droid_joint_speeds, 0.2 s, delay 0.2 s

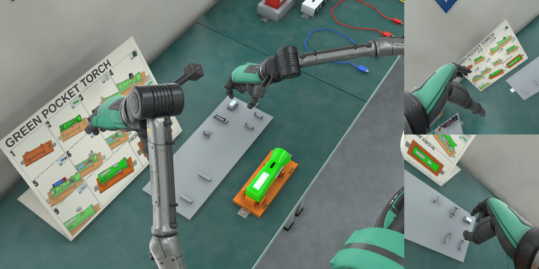R joints 80 46 -89 90 49 -51 51, 613 -180 72, 4 0 -100, 99 12 4, 28, tips 15 17 124, 15 77 125, 6 44 74, -10 40 66, -21 39 59. L joints 76 44 -32 100 54 -105 30, 548 257 373, 0 0 -100, -100 0 0, 96, tips 15 12 123, 21 -106 124, 4 -106 125, -12 -107 122, -28 -104 102. Torso joints 269. Camera 47 624 1157, 41 -47 -79, -75 -66 1

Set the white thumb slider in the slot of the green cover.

[-0.02, -0.05, 0.02, -0.18, 0.08, 0.10, -0.14, 0.71, 0.000, 0.000, 0.000, 0.000, 0.000, 0.000, 0.000, 0.000, 0.000, 0.000, 0.000, 0.000, 0.000, 0.000, 0.000, 0.01, -0.01, -0.01, -0.01, 0.00, 0.00, 0.00, 0.00, 0.000, 0.000, 0.000, 0.000, 0.000, 0.000, 0.000, 0.000, 0.000, 0.000, 0.000, 0.000, 0.000, 0.000, 0.000, -0.001]
